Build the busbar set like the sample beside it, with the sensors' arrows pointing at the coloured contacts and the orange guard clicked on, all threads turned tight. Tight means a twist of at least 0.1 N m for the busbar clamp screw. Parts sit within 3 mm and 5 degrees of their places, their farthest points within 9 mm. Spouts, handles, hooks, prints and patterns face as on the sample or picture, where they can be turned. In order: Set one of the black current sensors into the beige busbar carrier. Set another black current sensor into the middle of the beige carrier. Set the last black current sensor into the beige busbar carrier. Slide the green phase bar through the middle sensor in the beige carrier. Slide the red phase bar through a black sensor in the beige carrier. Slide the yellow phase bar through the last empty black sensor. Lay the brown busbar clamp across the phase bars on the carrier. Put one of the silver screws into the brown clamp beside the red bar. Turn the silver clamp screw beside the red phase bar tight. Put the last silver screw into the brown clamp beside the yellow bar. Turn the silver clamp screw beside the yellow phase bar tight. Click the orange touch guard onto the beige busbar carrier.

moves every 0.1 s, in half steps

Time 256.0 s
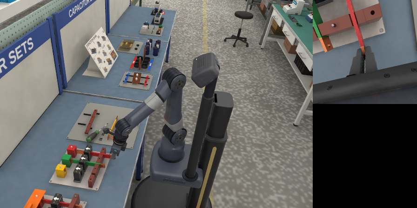C535 R461770505474597503514501599006e534662538

R465504508
R465504508
R463504507
R468504506
R471504506
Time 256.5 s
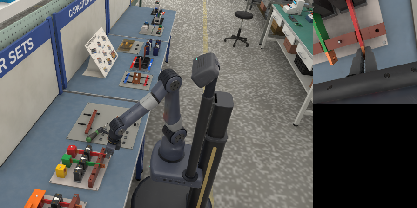C535 R454770505474597503514501599006e529663536

R480504505
hold
hold
R494504504
R498504502500500502512
hold
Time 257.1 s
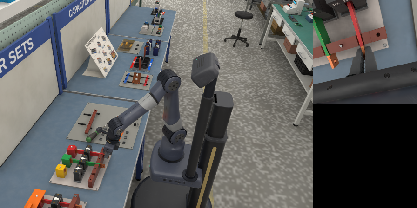C535 R453770506474597503514501599006e528663536

hold
hold
hold
R500502504
hold
hold
